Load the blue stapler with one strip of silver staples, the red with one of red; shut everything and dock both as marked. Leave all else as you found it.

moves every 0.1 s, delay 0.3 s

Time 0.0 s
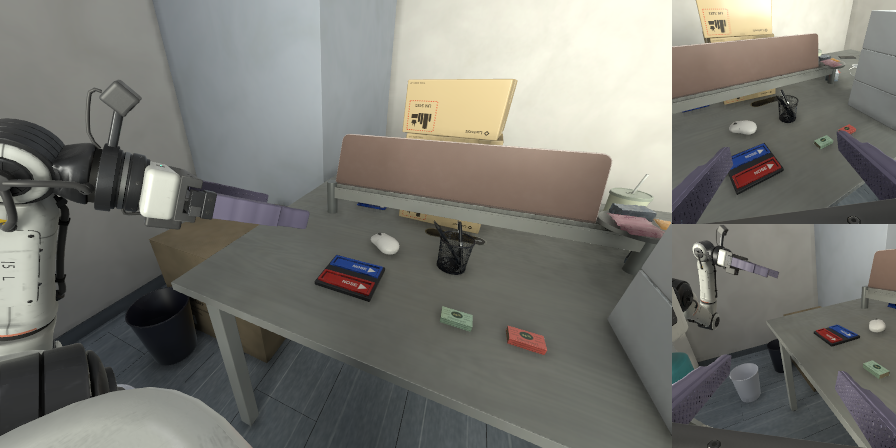C528 R572560272428526564569527567128e598597182 L485541346577540549559485420128e403582305 E546528

hold
E493500
E473501
E445502
E414504
E385505
E362506
E347506
E340506
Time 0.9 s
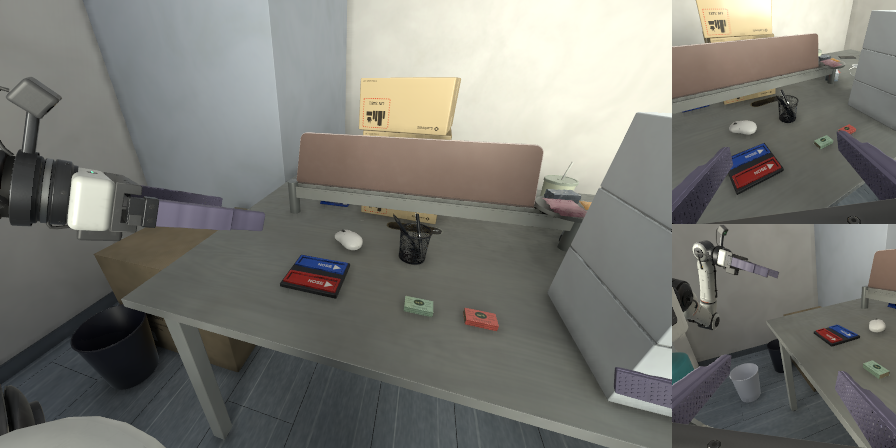C528 R562560284417526549555527579128e605596201 L463541340566540563573486433128e390582284 E535528

E342506
E353506
E372506
E398504
E430503
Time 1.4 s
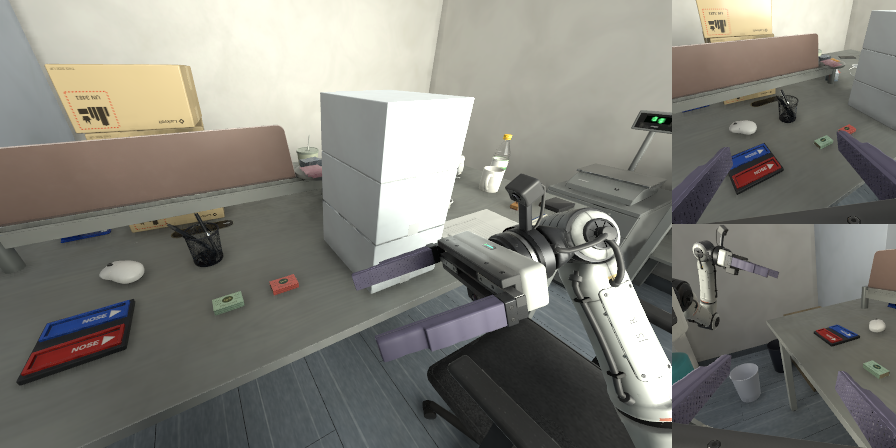C530 R506559309407526474481527594128e596596283 L396540277501540591599485506128e387581186 E488530

hold
hold
hold
hold
hold
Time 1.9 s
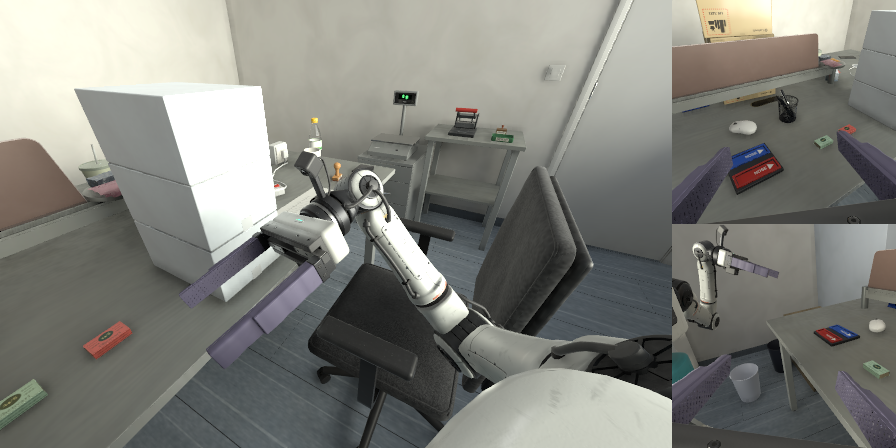C532 R467559300432526432437527573128e558595321 L388540218456540580583485554128e424581134 E459531

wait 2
R499502502501502496500
R498504504502504492500
R496506507505508485500
R494509509506512479500
R493510511507515477500
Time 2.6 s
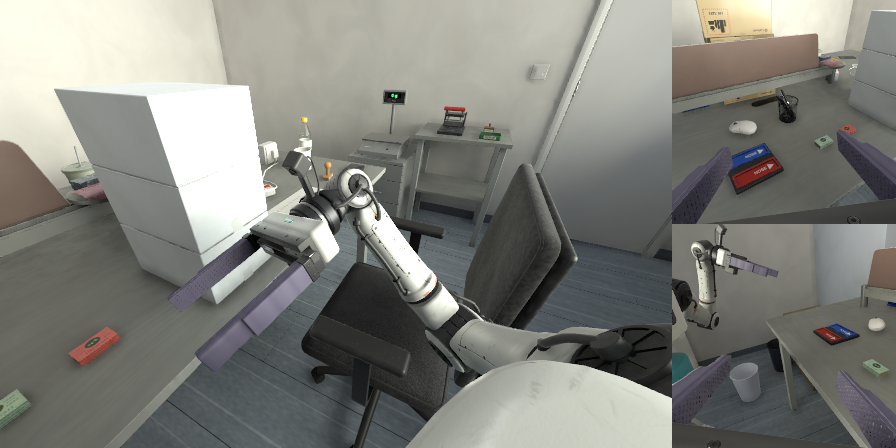C532 R465559299434528430436528572128e555595323 L388540214453540578581485556128e427581131 E457532

R493511513508518476500
R492511513509521477500e483469519
R492511512510522480500
R492511512510523482500e482467515
R493511513510525484500e484461514
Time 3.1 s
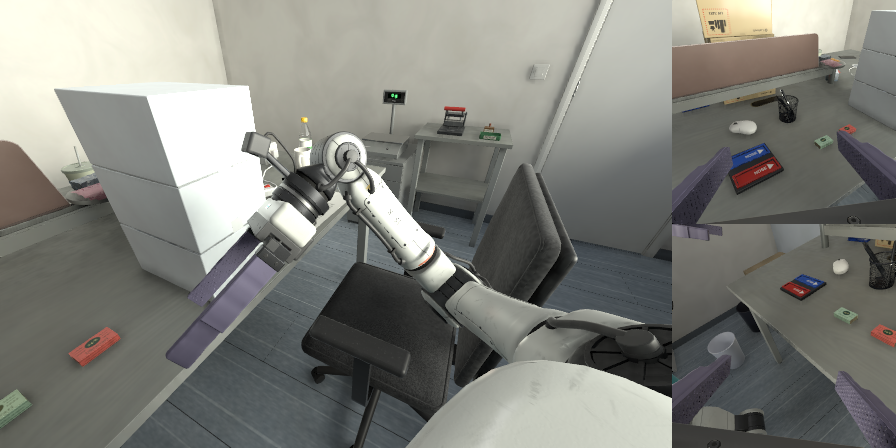C532 R461564304437560451468538587128e554580335 L388540214453540578581486556128e427581131 E457532

R493511513511527486500e483458512
R493511512512527488500e482455510
R493511511512526491500e480455506
R494510511511523494500e481459502
R496507508509517497500e486467500
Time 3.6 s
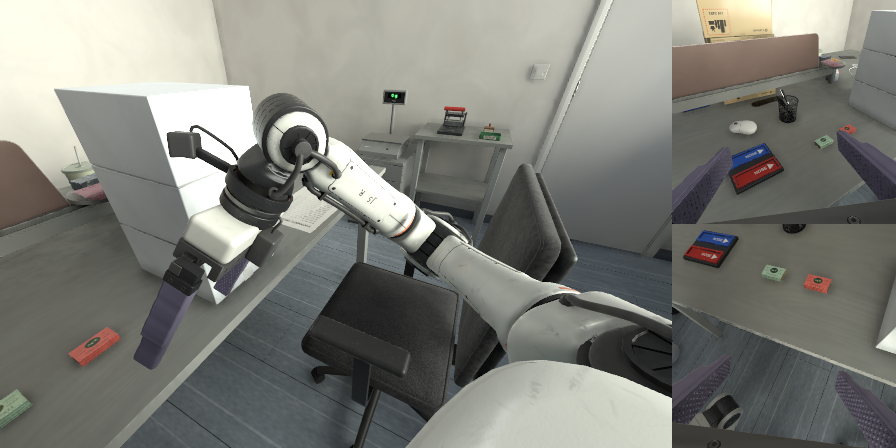C532 R457570311448585493522521595128e543561342 L388540214453540578581486556128e427581131 E457532

R498505505506511498500e490477499
R499503502502505499500e495489499
hold
R500500500500500500500
hold
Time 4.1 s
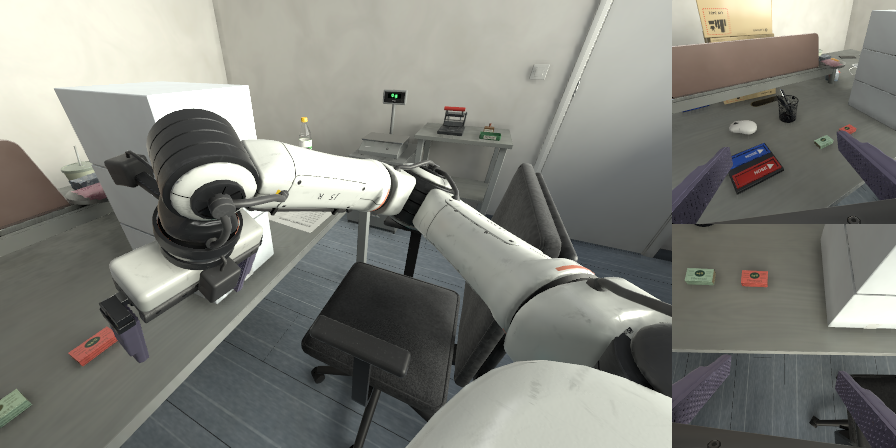C532 R454574316461588525556501583128e535541344 L388539214453540578581486556128e427581131 E457532

hold
hold
L500500502
L501501504501501499500
L501501506501503498500e496503505
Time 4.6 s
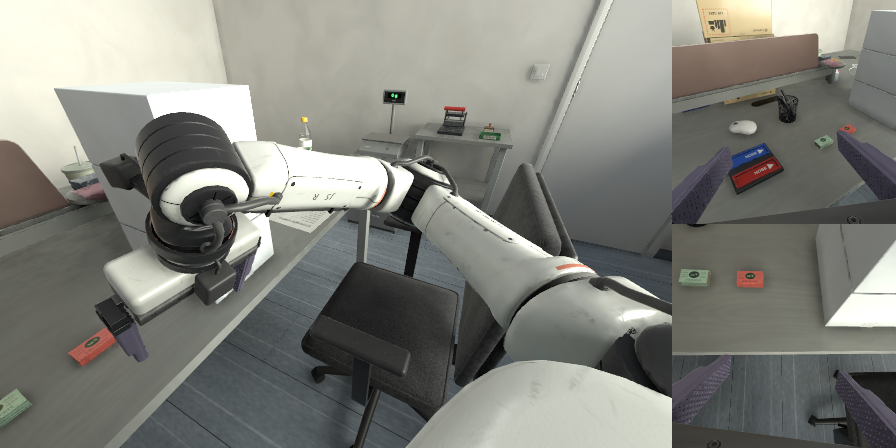C532 R454574317462588527558500581128e534540344 L388539214453540578581485556128e427581131 E457532

L501501508501503498500e493503508
L502501511501504498500e492503508
L503501513502504497500e491503509
L503501514502505497500e490503510
L503502516502506497500e490503511
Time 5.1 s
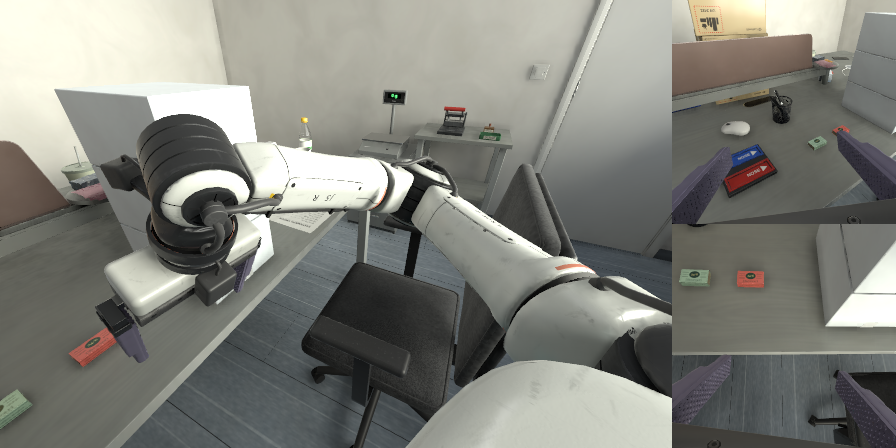C532 R454575316462588527558500582128e534540344 L389540217457540581583483553128e425582133 E457532

L504501518502507496500e488503513
L506501520502507496500e486502515
L507501522501507496500e485501516
L508501524500508496500e484499516
L510501525500509497500e484498517
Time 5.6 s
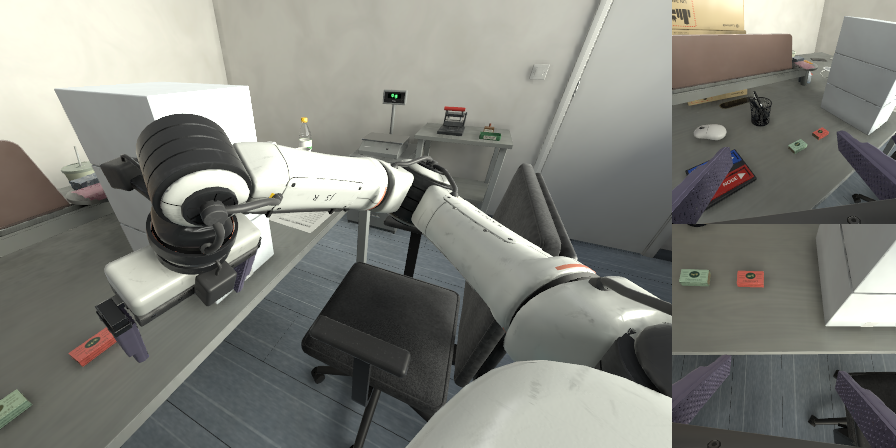C532 R454575316462588527558500582128e534540344 L390541225468540586587476544128e420583139 E457532

L511501525500509497500e484498518
L512500526499509497500e483496520
L513500527498509497500e482494520
L515501527498509498500e483493520
L515502526497509498500e483492520
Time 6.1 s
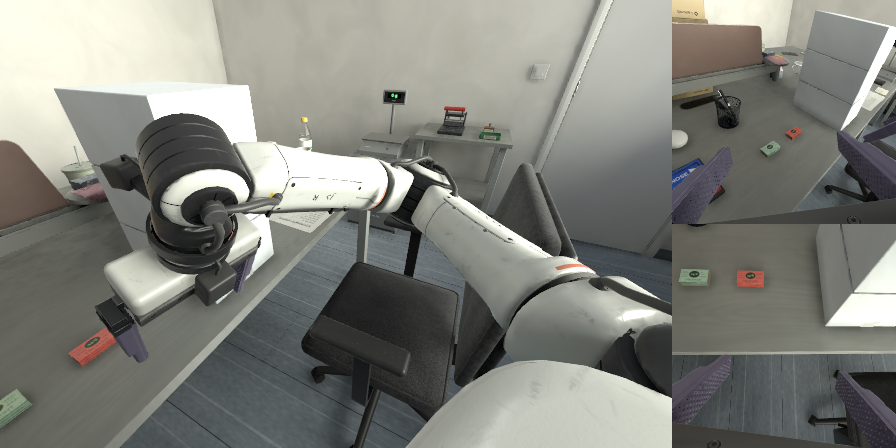C532 R454575316462588527558500582128e534540344 L395541238484541590590470530128e411582147 E457532

L516503525496509499500e484489520
R500500500 L516504524495509499500e484487520
L516505523494508500500e485486519
L516506522493508501500e485484519
L515507521493507501500
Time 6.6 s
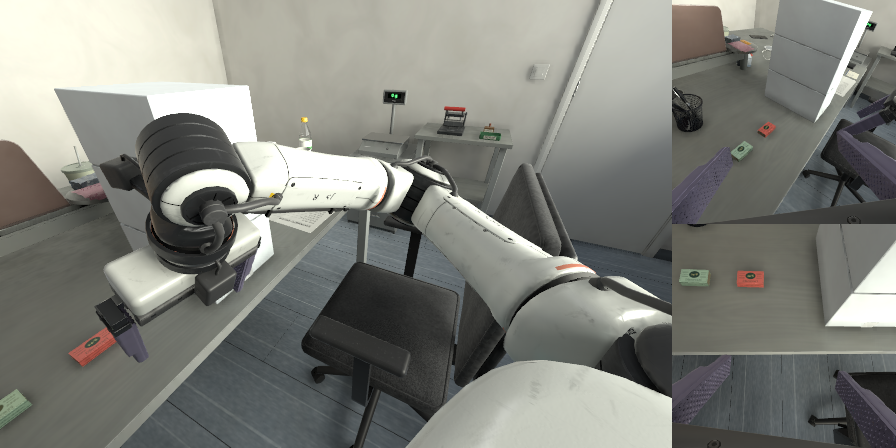C532 R454575316462588527558500582128e534540344 L403542252501547588593467516128e401577158 E457532

L514508519492506501500
L512509516492505502500e489479513
L510511514492504503500e491478510
L507512512491502503500e491478510
L505512511491501503500e492478510
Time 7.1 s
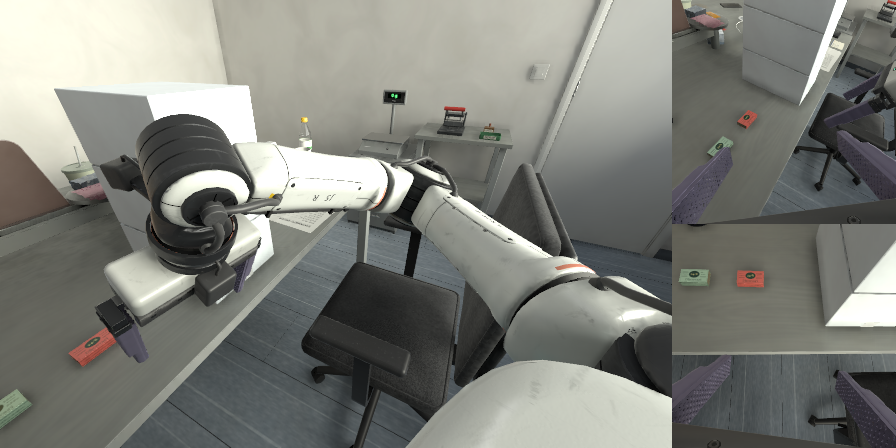C532 R454575316462588527558500582128e534540344 L412546265513560579595471507128e393568169 E457532

L502512509491501504500e493478508
L500512506491500504500e494478505
L498513504491499504500e496477505
L495512503492499504500e497480502
L493512501492498504500e498480503
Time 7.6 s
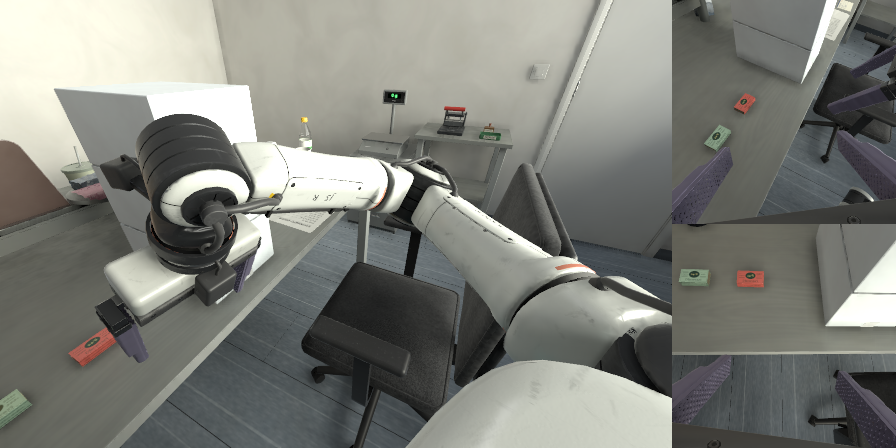C532 R454575316462588527558500582128e534540344 L415553271511574567597479508128e388555174 E457532

L492511500492497504500e498480502
L491509499493497504500e499481502
L490509498494497504500e499485500
L489508497494497504500e501486498
L490507497495497504500e500487498
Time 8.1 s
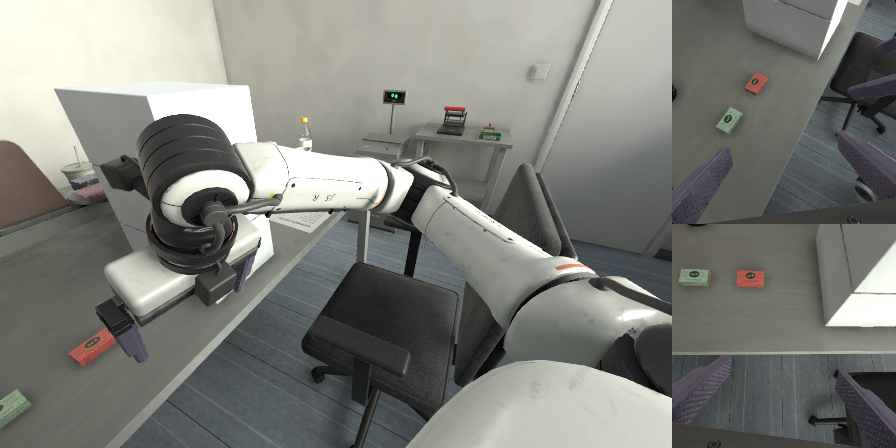C532 R454575316462588527558500582128e534540344 L412559272503583555598487514128e387544176 E457532

L490506496495497503500e501486499
L491506496496497502500e501490498
L492504497497497502500e501492500
L493503497497497502500e501491501
L494502498498498502500e501492500
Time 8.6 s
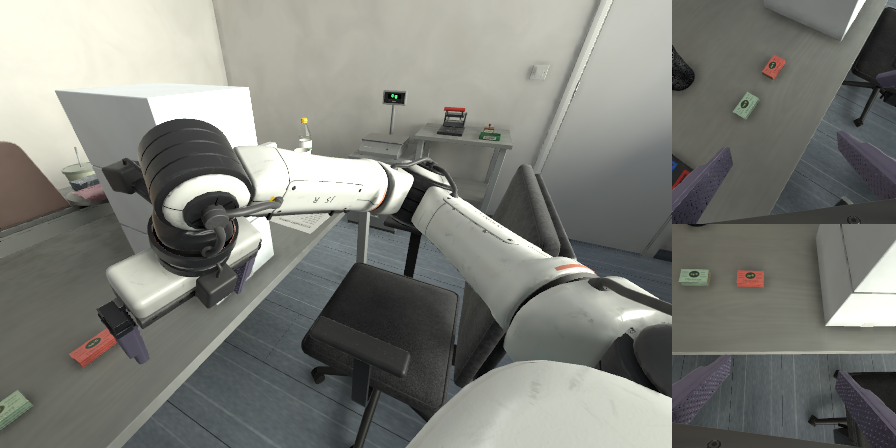C532 R454575316462588527558500582128e534540344 L406563270494589545598496521128e387536176 E457532

L496502498499499501500
hold
L499501499499500500500
hold
hold
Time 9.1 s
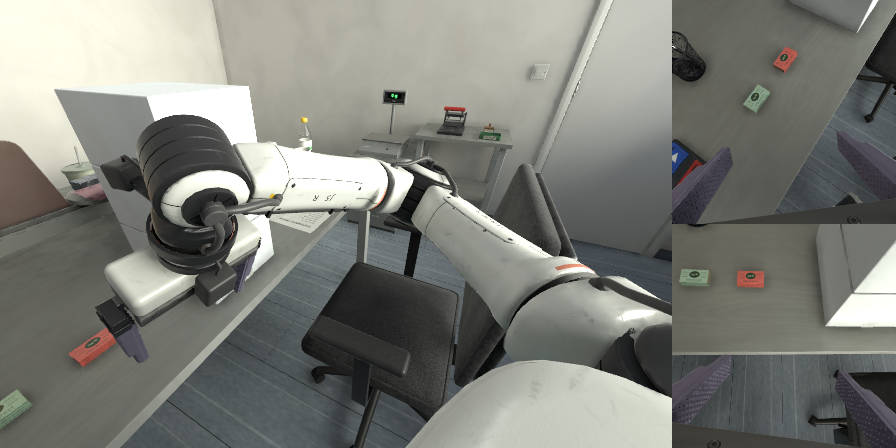C532 R454575316462588527558500582128e534540344 L403565269490590542597500525128e387532175 E457532

hold
E513510
E539530
E573556
E604580
E623595
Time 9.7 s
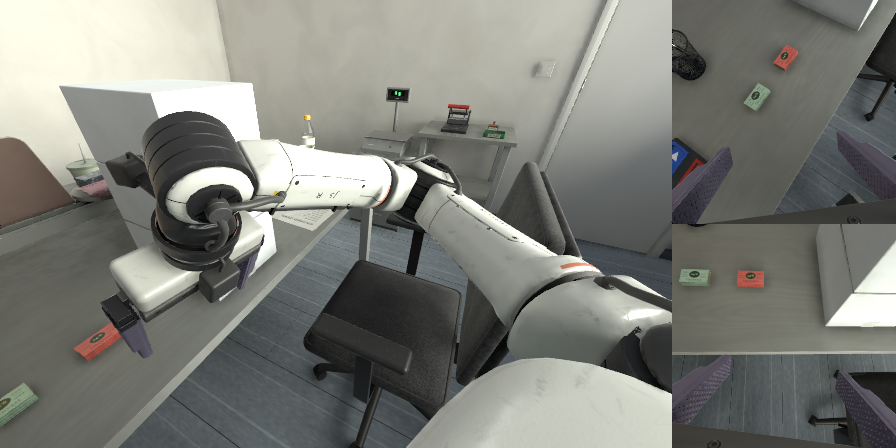C533 R456575318463588528560500580128e537540343 L404565272491591541597500522128e386532179 E459533

E628598
E615588
E588567
E553540
hold
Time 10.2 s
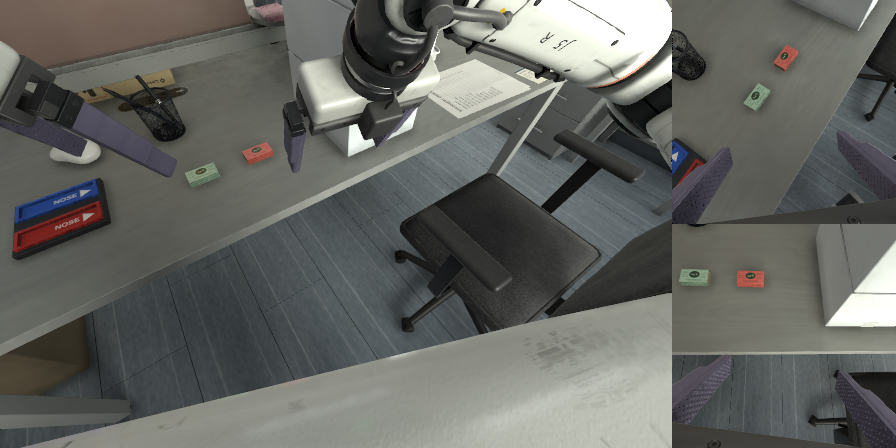C558 R512567336484588544594500534128e593533313 L442557326515591539594500466128e377525258 E492558

hold
hold
hold
hold
hold
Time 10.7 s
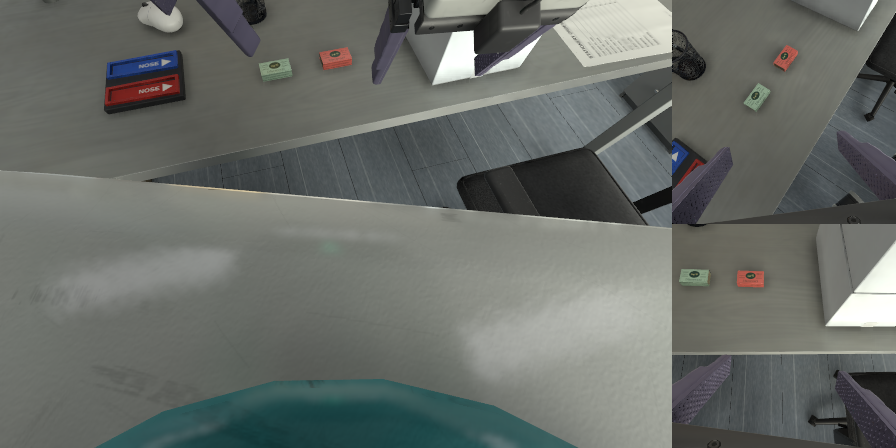C569 R536565334495588547599500510128e609530292 L466555341524591535583500444128e386522291 E506569

E497499
E481490
E453473
E419454
E389436
E368424
E360420
E365423
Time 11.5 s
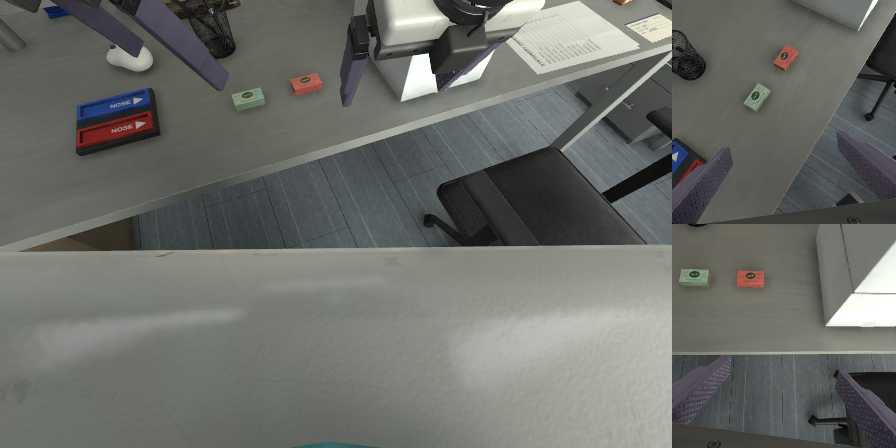C564 R520566336488588545596500526128e599531306 L450556332518591538591500458128e379523270 E496563

E384434
E413450
E449471
hold
hold
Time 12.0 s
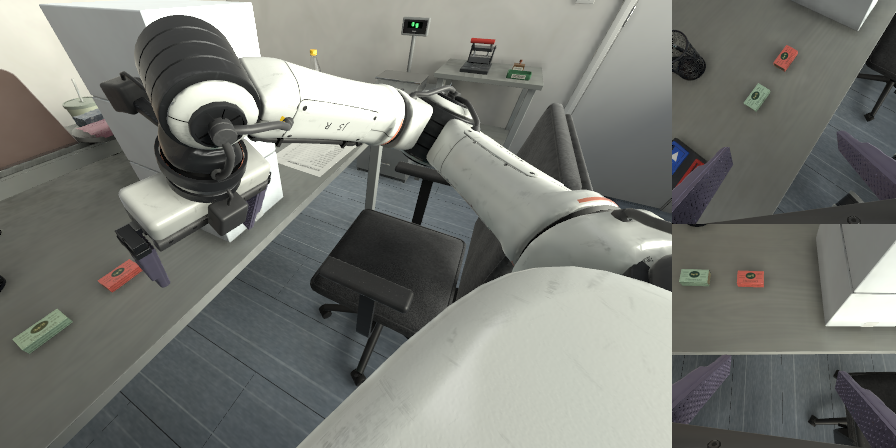C542 R457571320463588529561500579128e538537344 L404562275491591541598500521128e385529182 E459542

hold
hold
hold
hold
B500500501
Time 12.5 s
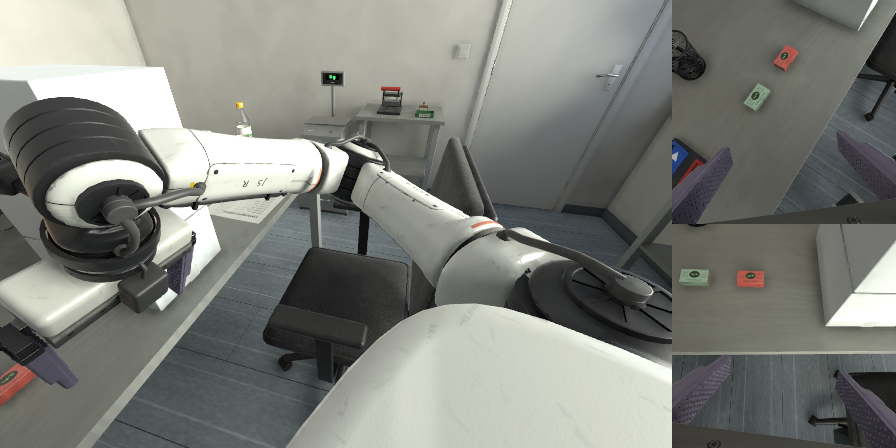C535 R438574305457588519540500591128e511539348 L397564248482591538590500544128e400531154 E446534

B500500509
B500500523
R499500499 B500500539
B500500552
L500500499 B500500561
L500500499 B500500567
R500500499 B500500571
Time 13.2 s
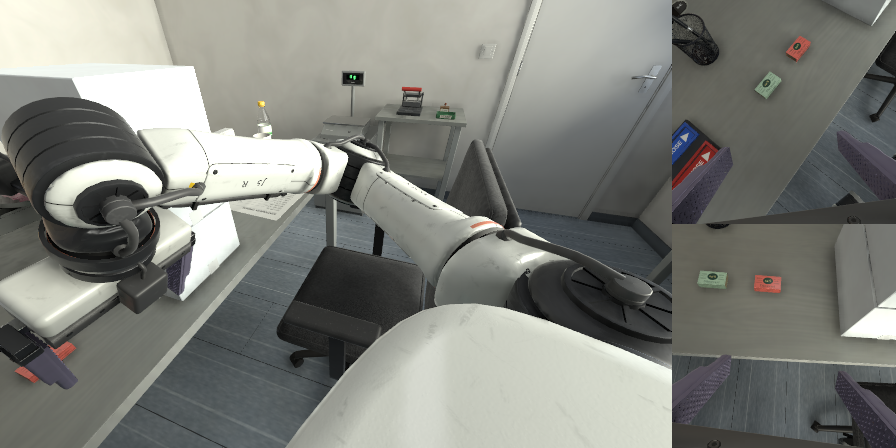C535 R438574305457588519540500591128e511539348 L397564248482591538590500544128e400531154 E446534

B500500570
L500500500500499500500 B500500565
B500500557
B500500546
B500500533
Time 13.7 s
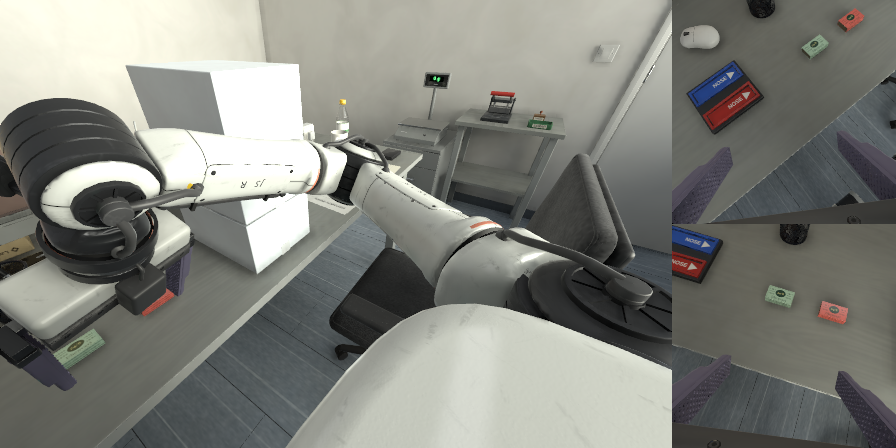C535 R438574305457588519540500591128e514539348 L397564248482591538590500544128e399531157 E446534

R500500501 B500500518
R501500501 L500500501
L500500502500501500500
R501500501
hold
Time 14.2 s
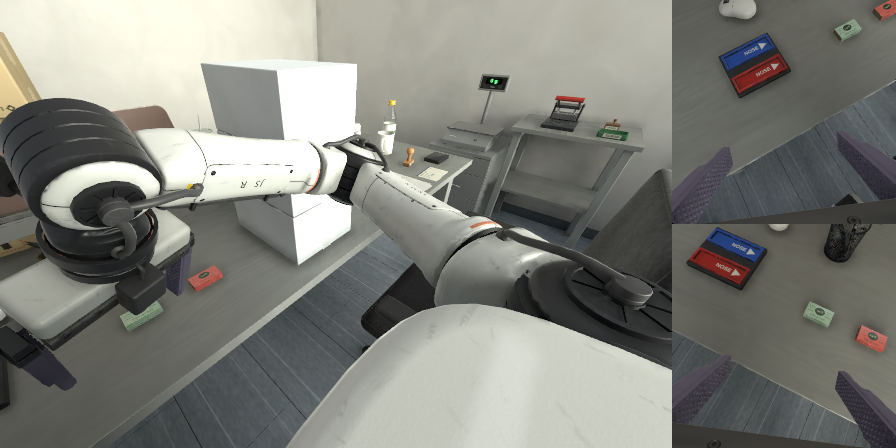C535 R438574305457588519540500591128e511539348 L397564248481591538590500545128e400531154 E446534

hold
hold
B501500502
B504500508
B508500517
B513500526
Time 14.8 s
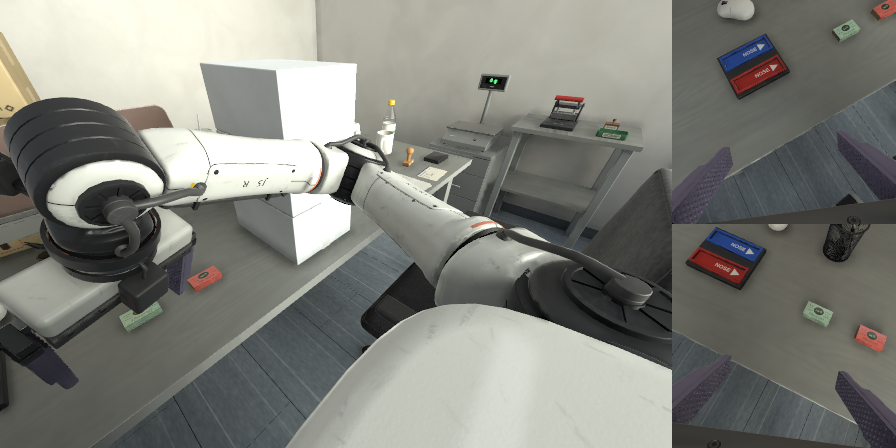C535 R438574305457588519540500591128e511539348 L397564248482591538590500544128e400532154 E446534

B517501534
R499500500 L499500499 B521501542
R499500499 B524501550
B528501557
B531502563
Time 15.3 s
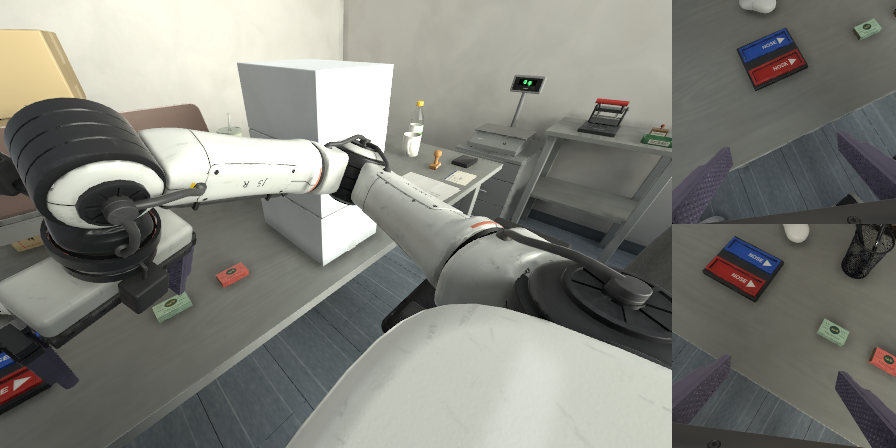C535 R438574305457588519540500591128e514539347 L397564248482591538590500544128e400532155 E446534

R499500500 B533502568
B535502573
L500500499 B537503577
B538503579
R499500499 B539503581
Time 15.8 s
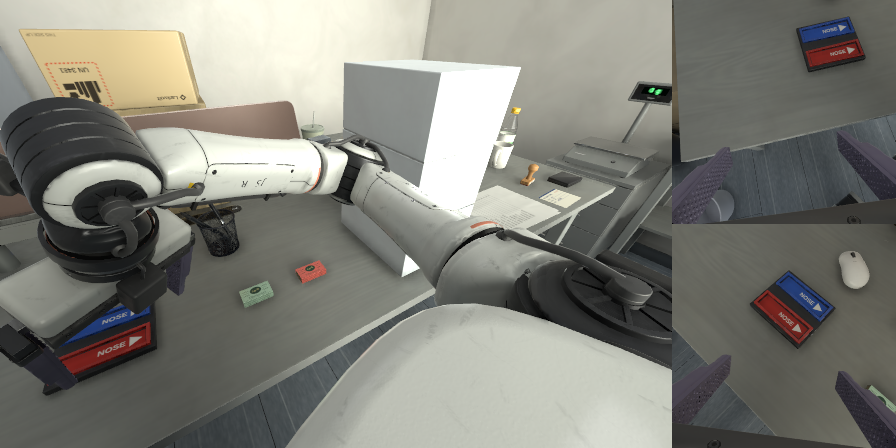C535 R438574305457588519540500591128e516539347 L397564248482591538590500544128e400532156 E446534

B540503582
B540503581
B539503580
B537503578
B536503575
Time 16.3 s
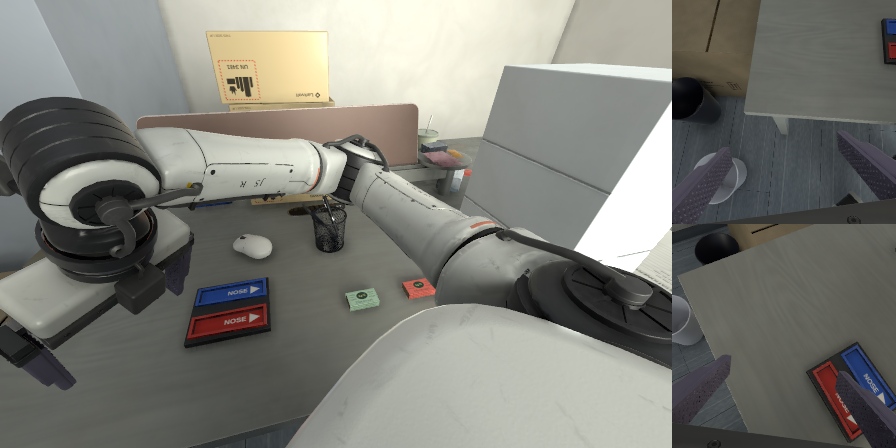C535 R438574305457588519540500591128e511539347 L397564248482591538590500544128e401532153 E446534

B534502570
B532502565
R501500500 B529501560
L500500500 B526501553
B522501546
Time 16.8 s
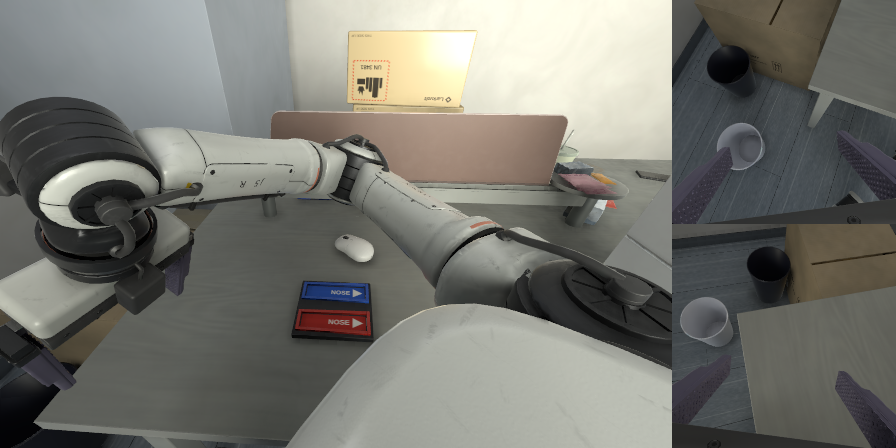C535 R438574305458589519540500591128e515539346 L397564248482591538590500544128e401532155 E446534

B518501538
R501500500 L501500500 B515500530
L501500501 B511500521
B506500513
R501499501
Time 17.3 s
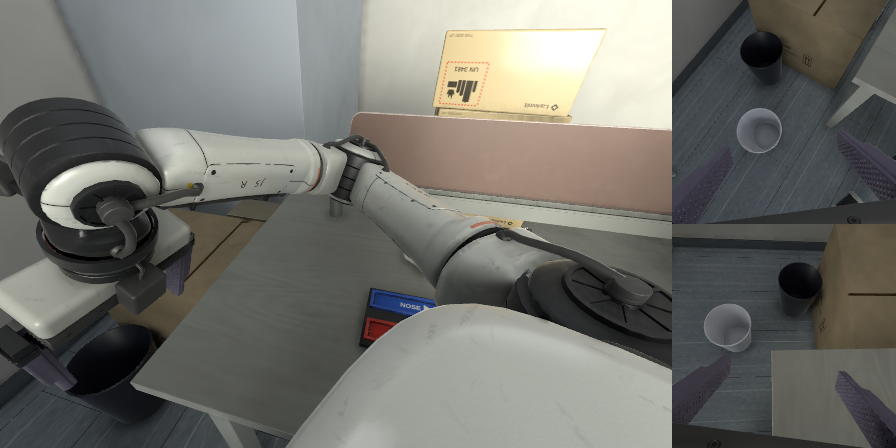C535 R438574305457588519540500591128e513539347 L397564248482591538590499544128e401532154 E446534

hold
hold
L500500501
hold
hold
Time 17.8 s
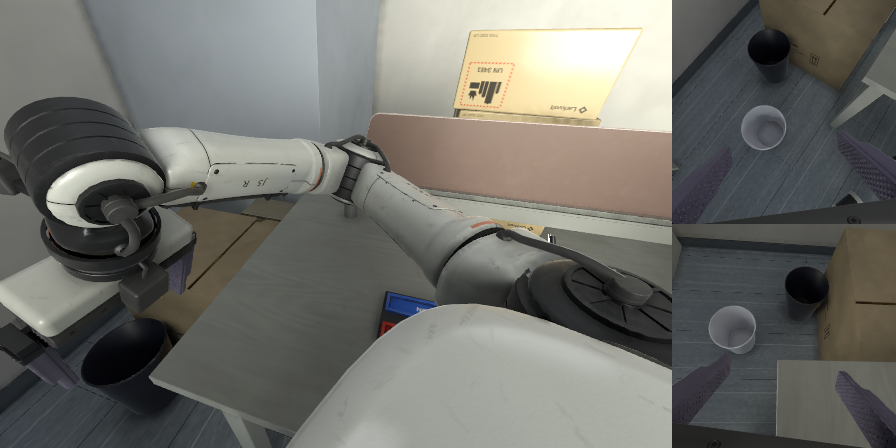C535 R438574305457588519540500591128e511539348 L397564248482591538590500544128e400532154 E446534

hold
B505500505
B517500516
B532501530
L498502500 B545502542
R498501500 B554502551
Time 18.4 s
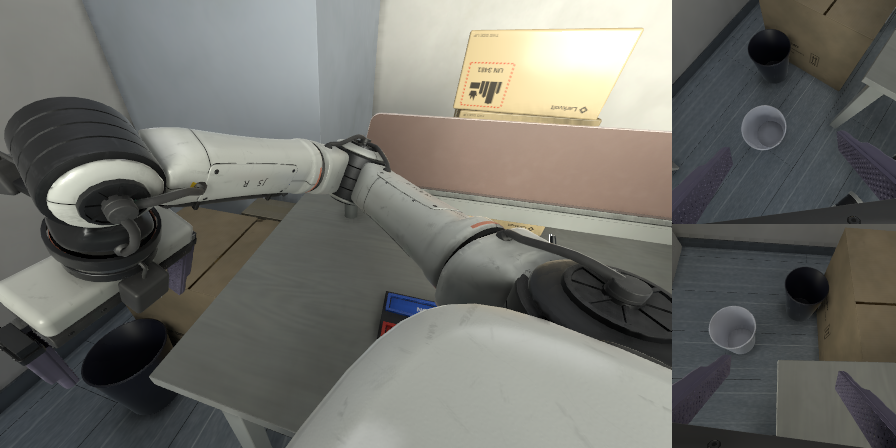C535 R438574305457588519540500591128e511539348 L397564249482591538590500544128e400532154 E446534

B558503556
B558503555
R500500499 B553503550
B544502542
B531501531
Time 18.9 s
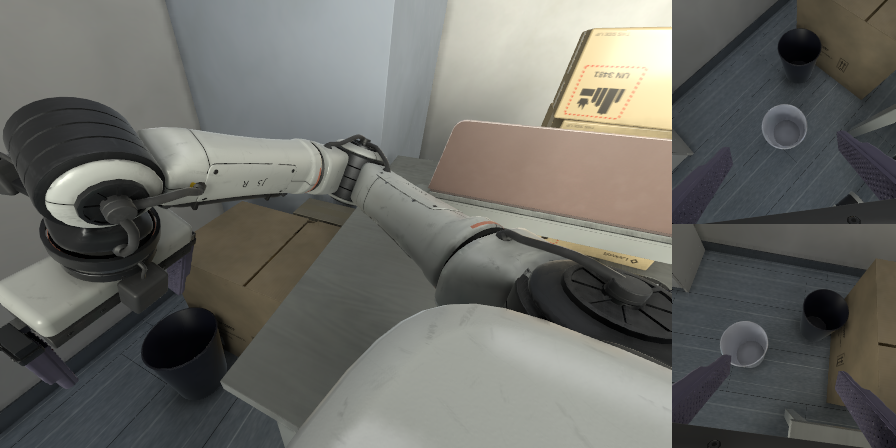C535 R438574305457588519540500591128e511539348 L397564248482591538590500544128e400532153 E446534

B516500517
R502499500
hold
hold
L500500501
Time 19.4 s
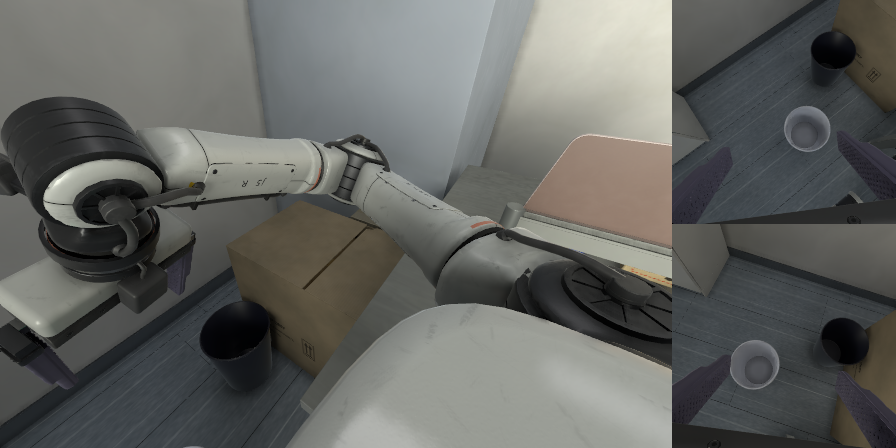C535 R438574305458589519540500591128e512539347 L397564248482591538590499544128e401532153 E446534

hold
hold
hold
R505501508500502500490e510494504
R511502519499505499500e520490508
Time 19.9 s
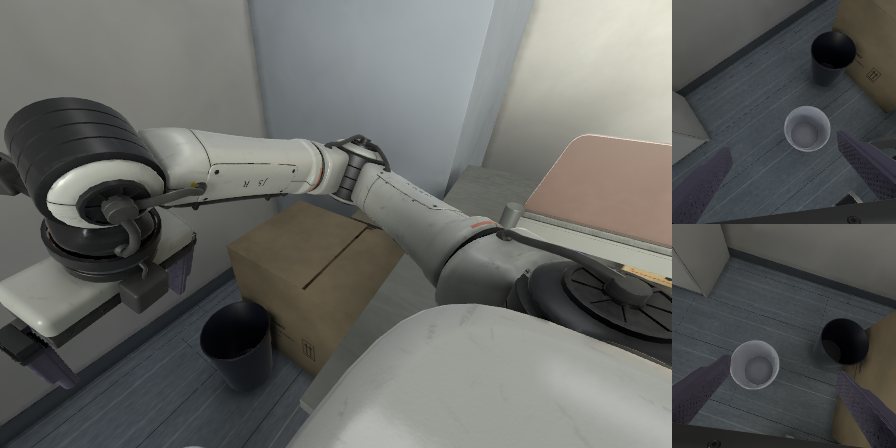C535 R438574305457588519540500591128e511539348 L397564249482591538590500544128e400532154 E446534

R520504535499509499500e534494512
R528506548498512498500
R533507556498514498500
R536506559499516498500
R536507560500516498500
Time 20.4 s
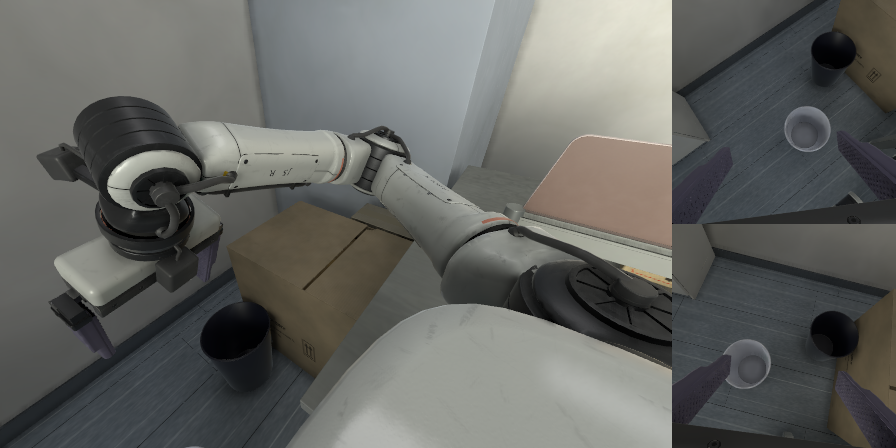C535 R443575314459589522547500588128e520537351 L397564249482591538590500544128e400532154 E446534

R535507560500516498500
R535507560500516499500
R536507560500517499500
R536507560501517499500
R535507560502516499500
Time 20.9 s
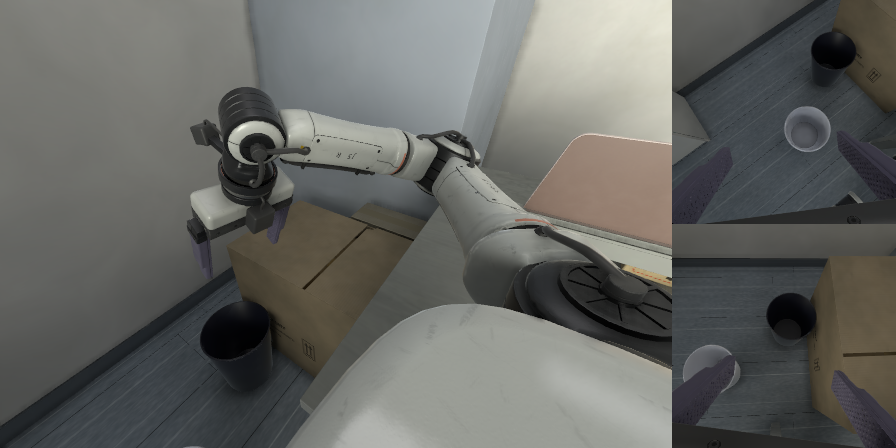C535 R462578345469591529570501571118e548540355 L397564249482591538590500544128e400531154 E446534

R535507560502516500500e528497493
R536507560502516500500e525497492
R539506558501518500500e520499493
R543507554500520500500e516499494
R549506548499523500500
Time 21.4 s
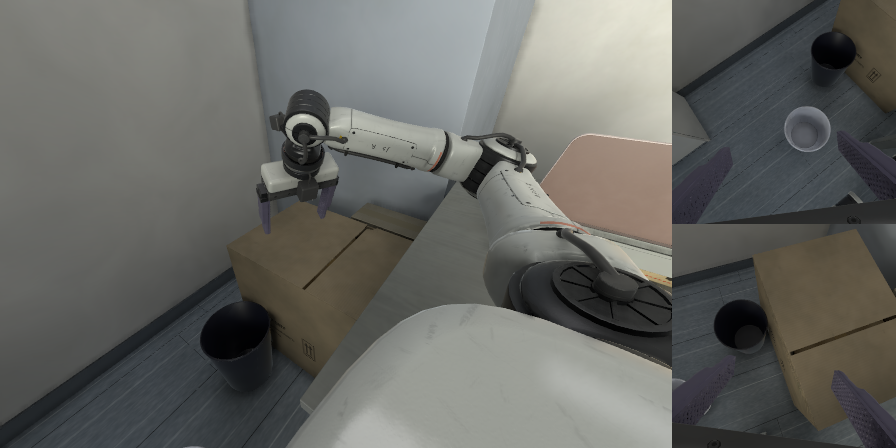C535 R483583381482590538590500544118e567540351 L397564249482591538590500544128e400532154 E446534

R555506542497526499500
R559505533496530498500
R561504525496532497500
R561502517496532496500
R561502511497532495500
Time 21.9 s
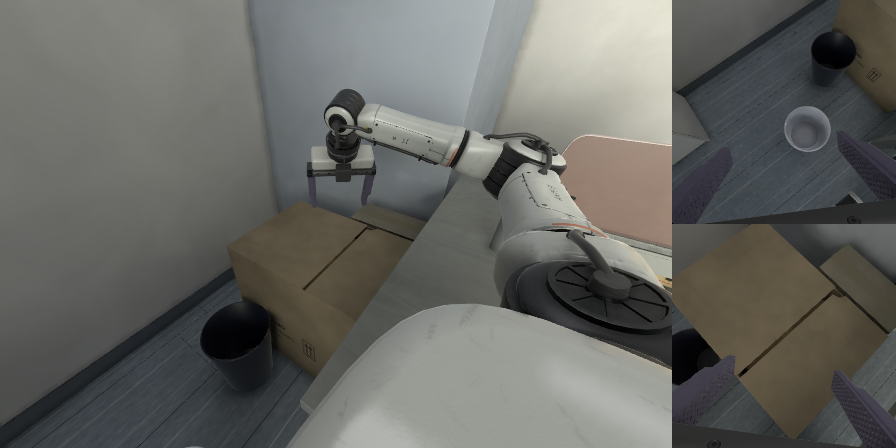C535 R510587408499592539600500502118e575540348 L397564249482591538590500544128e400532154 E446534

R561502508498532494500
R561502507499532493500
R561502506501532492500
R560502506503531490500
R560502507505530489500
